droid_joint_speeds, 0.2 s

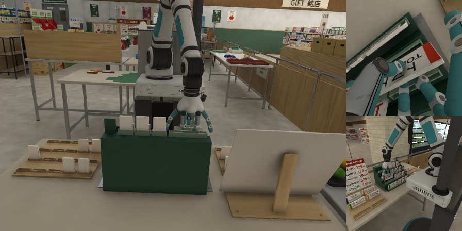R joints -19 20 123 1 37 18, 469 145 137, 0 1 -100, 100 0 0, 6, tips 0 -11 146, 89 -29 145, 7 9 146, -7 9 147, -89 -29 145. Torso joints 714. Base. Camera 1388 75 531, -94 1 -34, -1 100 4

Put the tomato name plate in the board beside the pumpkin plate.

[0.14, 0.09, 0.00, 0.00, -0.09, -0.14, 1.00, 0.000, 0.000, 0.000, 0.000, 0.000, 0.000, 0.000, 0.000, 0.000, 0.000, 0.000, 0.000, 0.000, 0.000, 0.000, 0.000, 0.000, 0.000, 0.00]
